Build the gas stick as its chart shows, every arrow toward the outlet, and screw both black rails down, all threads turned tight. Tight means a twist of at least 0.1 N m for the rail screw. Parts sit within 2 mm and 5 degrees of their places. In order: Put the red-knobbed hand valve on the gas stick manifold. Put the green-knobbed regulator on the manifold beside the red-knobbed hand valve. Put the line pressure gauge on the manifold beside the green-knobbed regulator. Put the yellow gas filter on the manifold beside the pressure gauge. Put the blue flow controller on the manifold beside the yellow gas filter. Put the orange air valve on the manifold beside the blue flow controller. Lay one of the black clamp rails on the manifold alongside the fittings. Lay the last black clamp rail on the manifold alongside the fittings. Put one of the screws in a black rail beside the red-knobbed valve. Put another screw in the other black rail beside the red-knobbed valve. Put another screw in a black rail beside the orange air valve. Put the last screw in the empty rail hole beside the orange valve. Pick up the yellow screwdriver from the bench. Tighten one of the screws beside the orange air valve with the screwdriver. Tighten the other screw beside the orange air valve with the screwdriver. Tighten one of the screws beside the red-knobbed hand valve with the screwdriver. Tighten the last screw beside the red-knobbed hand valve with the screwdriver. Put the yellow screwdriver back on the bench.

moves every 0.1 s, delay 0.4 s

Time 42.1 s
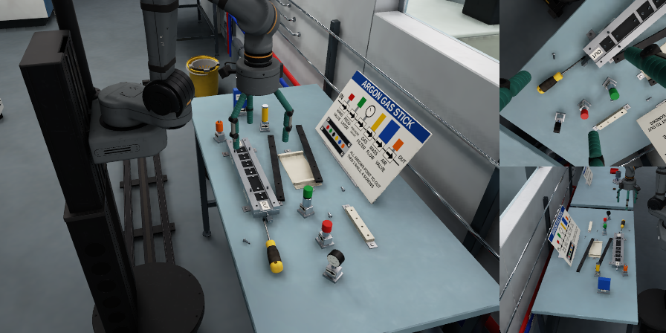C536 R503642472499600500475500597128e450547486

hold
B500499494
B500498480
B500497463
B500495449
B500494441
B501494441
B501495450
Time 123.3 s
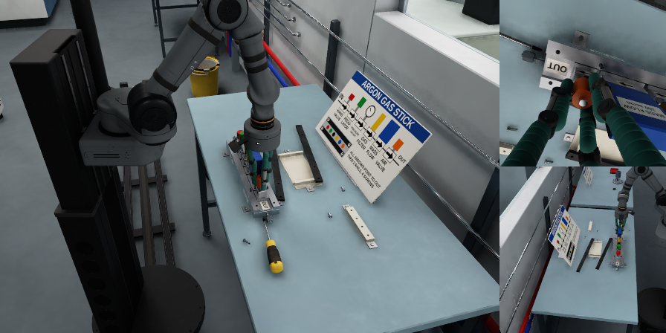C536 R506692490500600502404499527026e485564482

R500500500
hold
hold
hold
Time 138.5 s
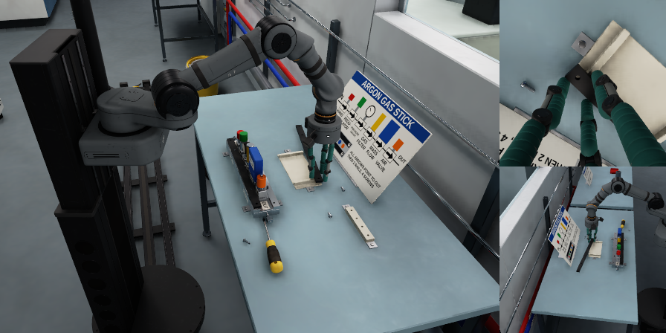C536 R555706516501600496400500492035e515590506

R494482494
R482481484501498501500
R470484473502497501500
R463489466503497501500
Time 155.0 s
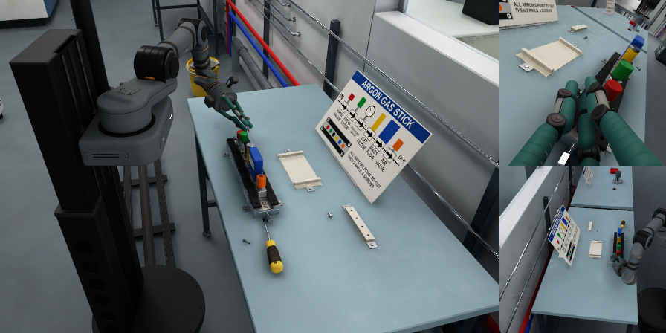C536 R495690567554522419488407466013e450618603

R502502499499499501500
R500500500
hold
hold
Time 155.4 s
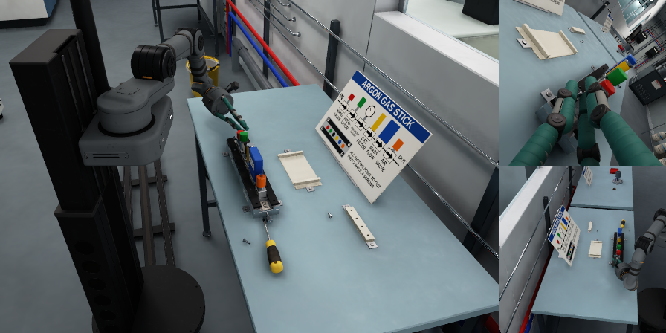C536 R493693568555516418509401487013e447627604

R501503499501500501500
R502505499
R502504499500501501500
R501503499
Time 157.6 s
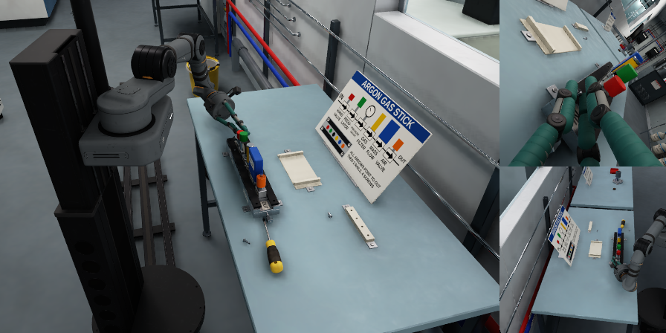C536 R494697567555517418511402487013e448631603

R500500500500500500510
R500500500500500500509
hold
hold
hold
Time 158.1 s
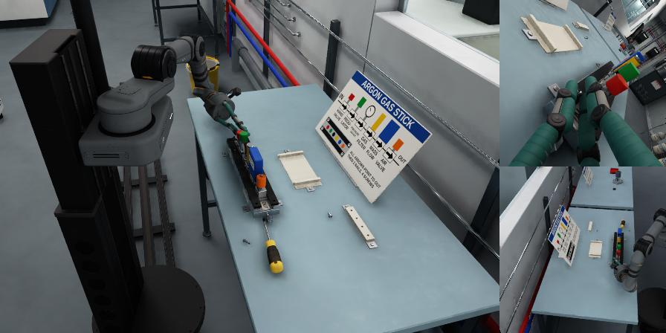C536 R494698567555517418511402486013e448632603

hold
R496491506
R493480510
R495464507502500499500
R500452499505501496520
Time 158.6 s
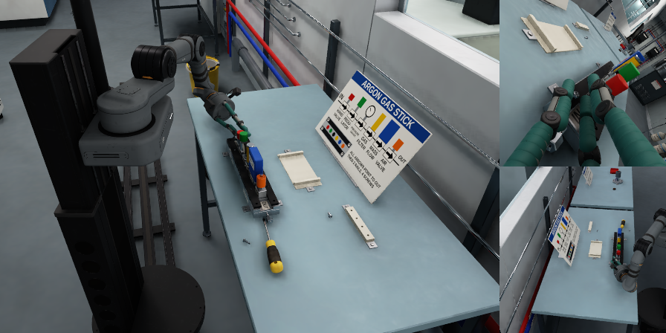C536 R494698567555517418511402486022e448632603

R507454488514505486500
R513464480524508475500
R516481477530511470500
R516497476532514468500
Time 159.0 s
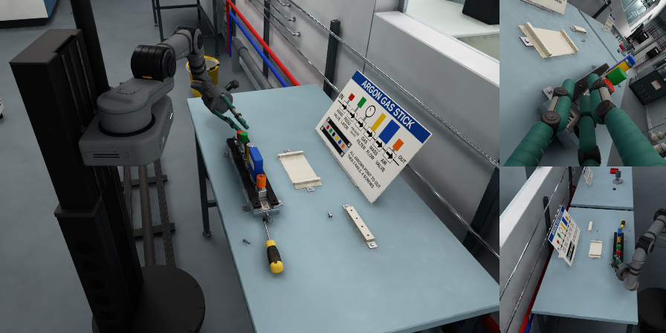C536 R492689570555518419511402485022e446623604

R517504476532516468500
R517506476532517469500
R516506475533519469500
R516505476533521470500
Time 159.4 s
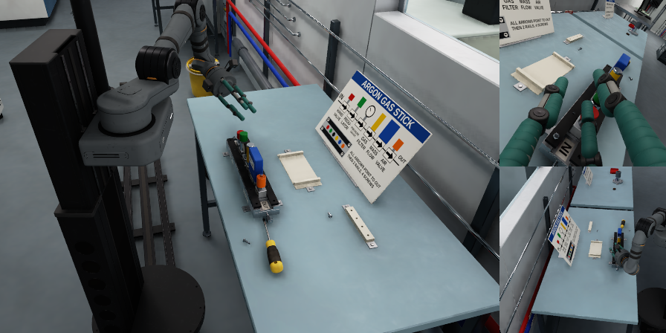C536 R497674563554528421478414454042e451599599

R517505476532522471500
R517506476531523471500
R516506476531525472500
R516505476531526473500e522482473
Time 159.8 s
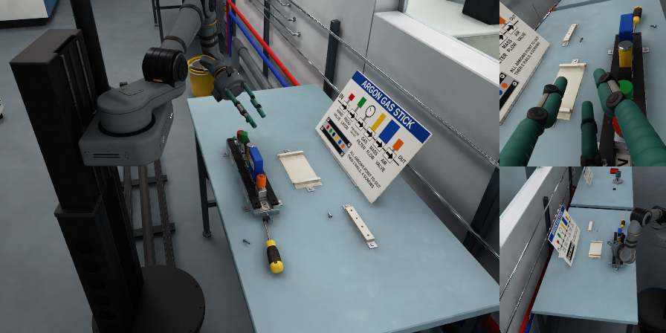C536 R504676552551541424432465435042e461590590

R517505476530528473500
R516505477529529474500
R517506477529530475500
R516506475529532477500
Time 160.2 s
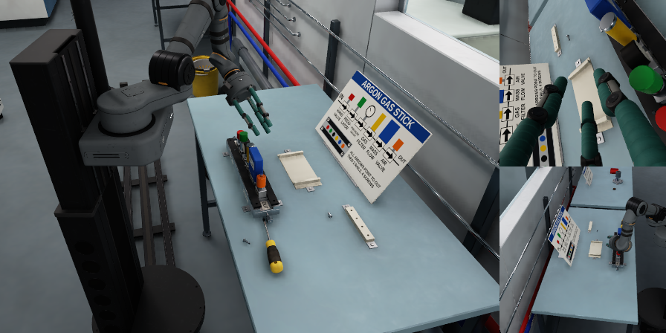C536 R511679542546554430411527462042e470581579

R516505475528533478500
R517505476527534478500
R516505477526535479500
R516505476525536480500
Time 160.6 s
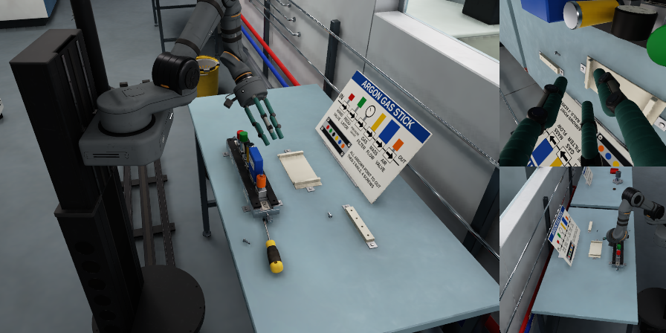C536 R518682531541566438427565521042e480575565

R516505476524537482500
R517505476524538483500
R517504476523539484500
R516505475522540485500
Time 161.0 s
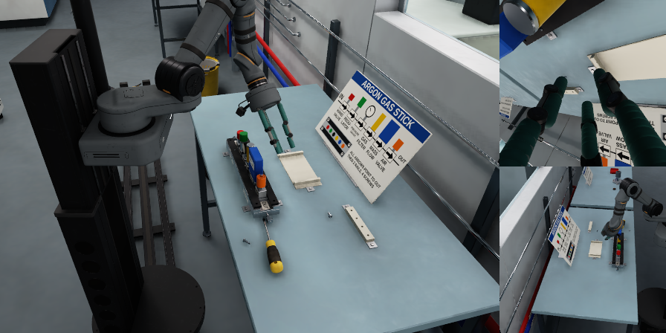C536 R525684520535577447476562574042e488570547

R515505476521541486500
R516505476521542487500
R516505476520542489500
R515505475518543491500
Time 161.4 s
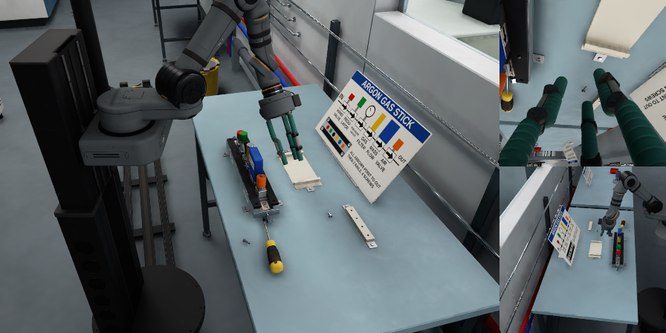C536 R532686510528586457539531587042e494567529

R515504476517544492500
R515504477517544493500
R515505476516544494500
R515505476514545496500
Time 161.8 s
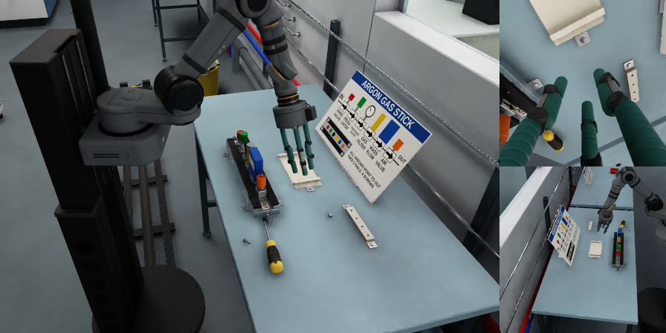C536 R539689499521592468588496548042e499567512

R515505477513545497500
R515505478513545498500
R515506477512546500500
R515508478511545501500
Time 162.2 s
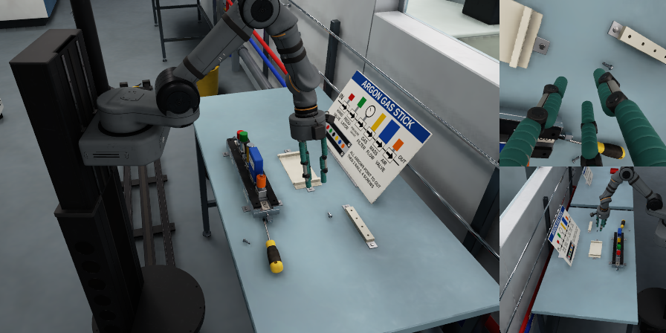C536 R545691489514597480596482478042e504569498

R514516481509539502500
R511523485506530502500
R506523491503518501500
R502518497
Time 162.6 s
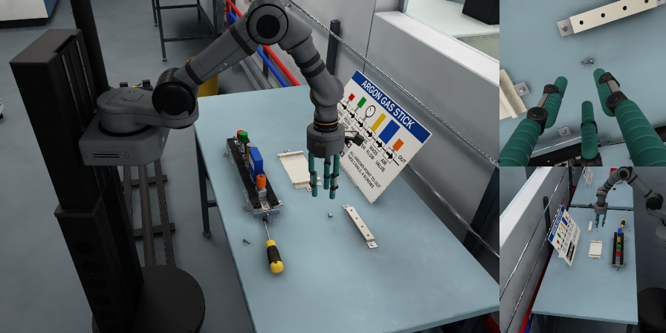C536 R552693478505599491557490418042e510575485

R500510500500501499500
hold
hold
hold
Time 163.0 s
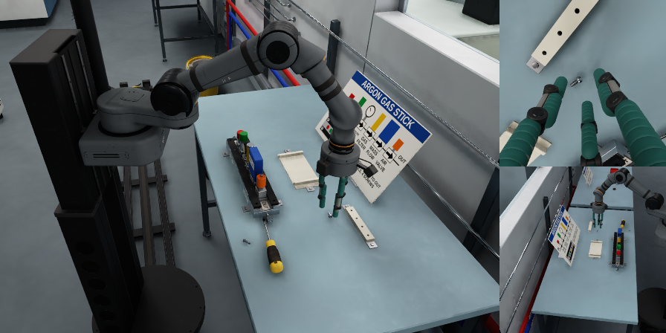C536 R557702472500600500514500401042e516585477

R501504499499498500482
R502509499499496500500
R502511500
R500510500
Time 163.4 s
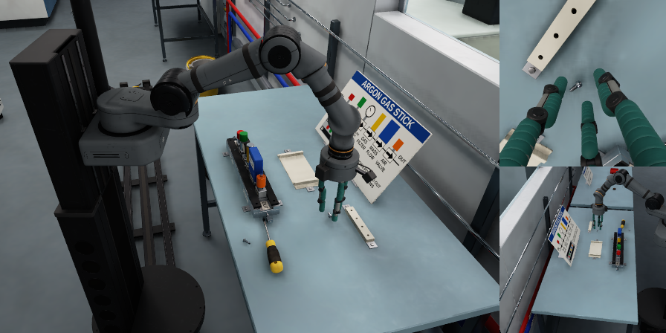C536 R557704472500600500512500401042e516587477

R499506500500499500500
hold
hold
hold
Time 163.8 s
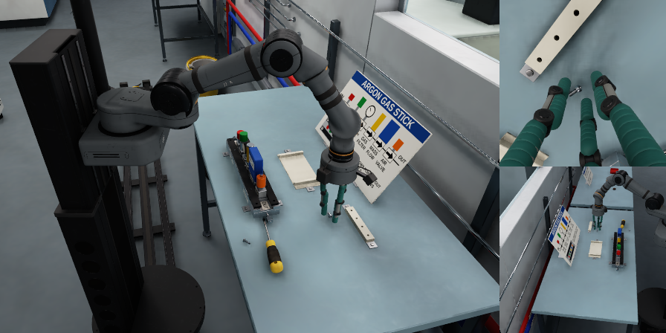C536 R557708471500600499516499401028e518589477

R500501500
R500503500
R501504500
R501504500
R500504500
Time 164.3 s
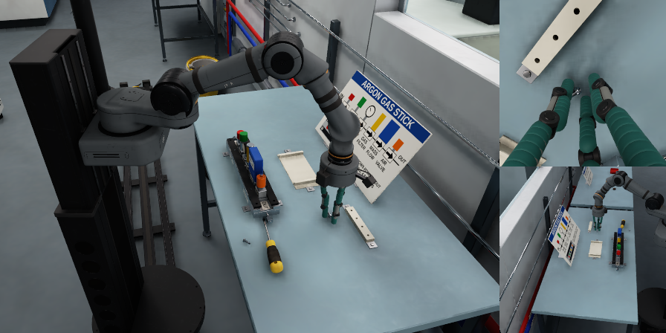C536 R557709471500600499517499401024e518590477

R500500500
hold
hold
hold
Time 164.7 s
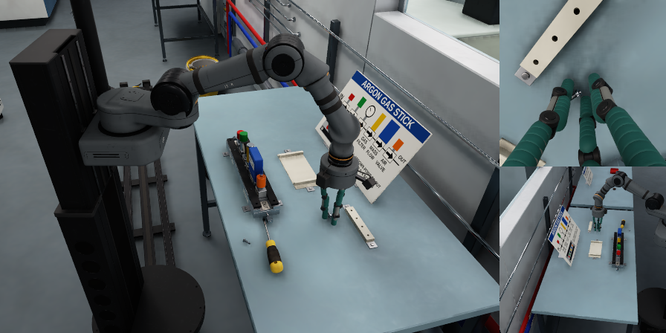C536 R557711471500600499517499401024e519591477

hold
hold
hold
R500500500500500500486
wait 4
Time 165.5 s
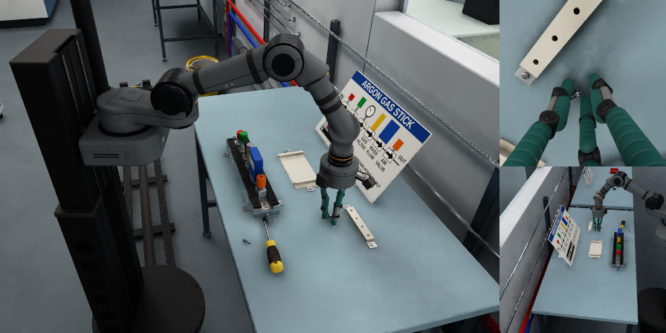C536 R557710471500600499517499401024e519591477

hold
hold
R500500500500500500507
hold
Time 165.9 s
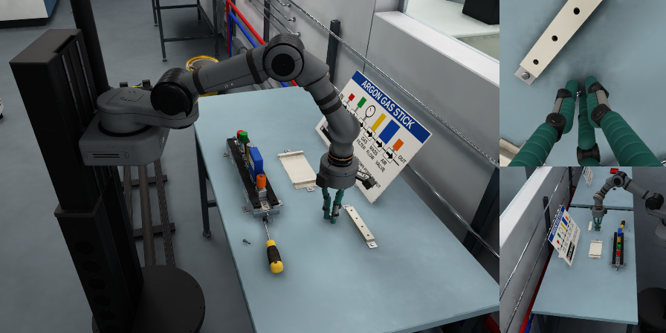C536 R557710471500600499517499401014e519591477

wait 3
R498490503499494499500
R494480507497486499500
R487479514494473499500
R483483520491461499500
R481487523488455501500
R481490523487453503500
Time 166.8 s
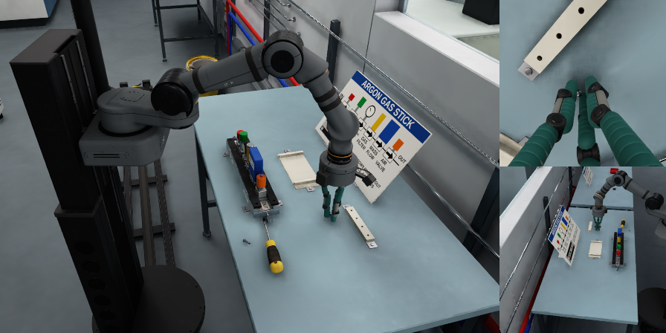C536 R557708472501600498523498403013e518589478

R481491524486453504500
R481491524486454505500
R481491524485454507500
R481491524484455509500
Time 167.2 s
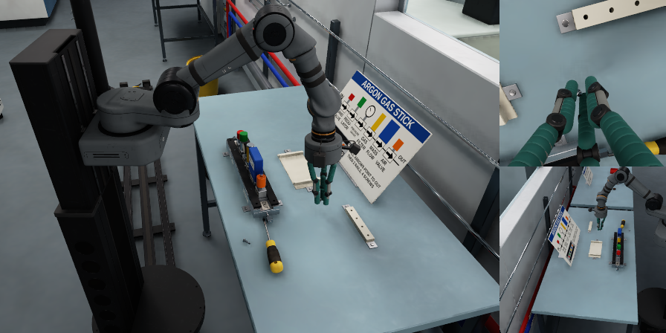C536 R549700481507599487574486434013e513578488

R481491524484455510500
R481491524483456512500
R480491524482457514500
R480491525481458515500
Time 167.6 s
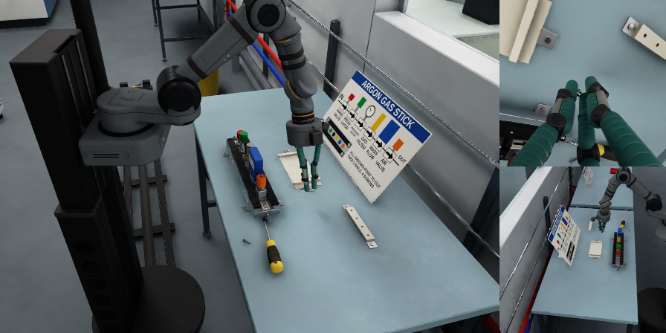C536 R541696492513595473599488503013e507572503

R480491525481459516500
R480491525480459518500
R480491524480460520500
R480491524479462521500
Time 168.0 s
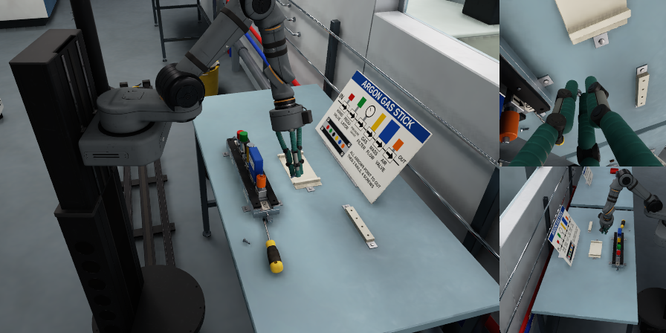C536 R532692502518590460575514565013e501570520

R479491524478463522500
R479491525477463524500
R479491525477464525500
R480491524477466526500
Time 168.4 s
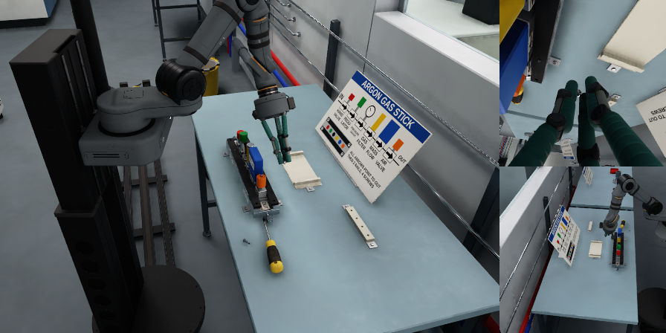C536 R524688513524582447515550585013e494570538

R480490524476467528500
R480490524475468529500
R480491525475470530500
R479491524474471530500
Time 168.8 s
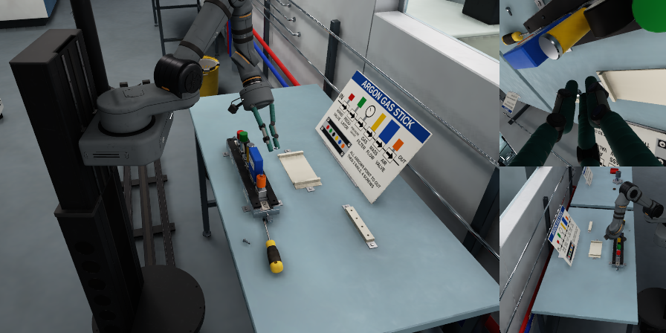C536 R515683524529571436451568554013e485573556

R480490524474472532500
R480490525474474533500
R480490524473476534500
R480490524473477534500
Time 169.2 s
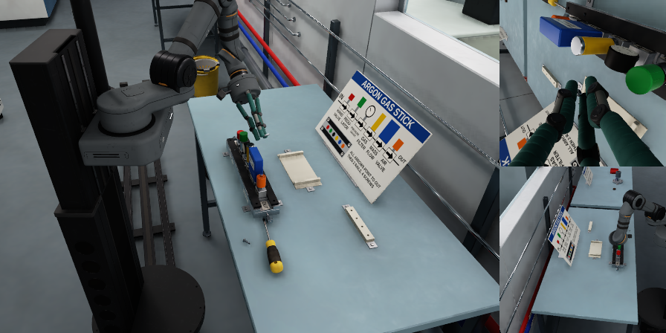C536 R506679535532559426411545498013e476577572

R480490524473479535500
R479490524472480536500
R479491524472482537500
R480491525472484537500
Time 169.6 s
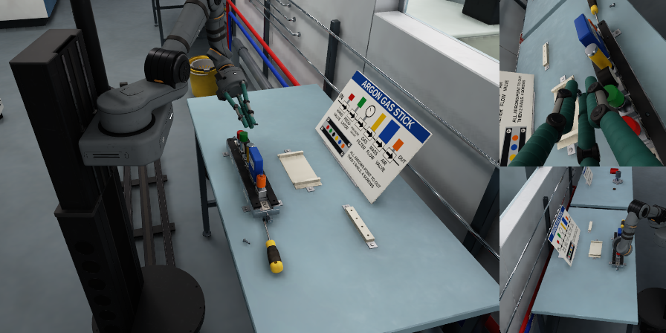C536 R497674546536546418412488455013e465584585

R480494524471486538500
R481501523472487537500
R485521519478491530500
R490540513484494522500
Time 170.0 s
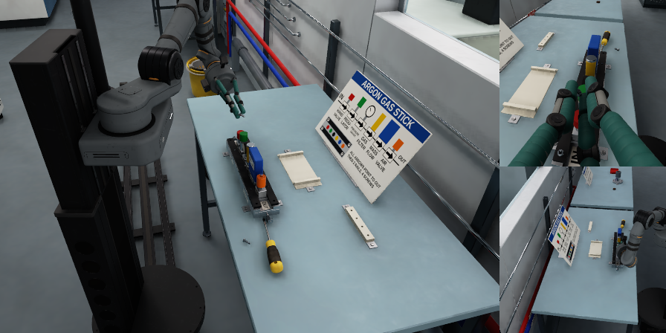C536 R488670557538531413450428452013e455592595

R497548506491497512500
R501545500
R504532494501499501500
R505520492
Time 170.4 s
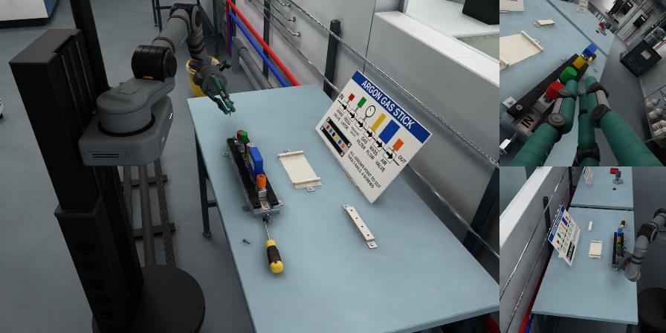C536 R481675566540518410499402480013e446606603

R504510495
hold
hold
hold
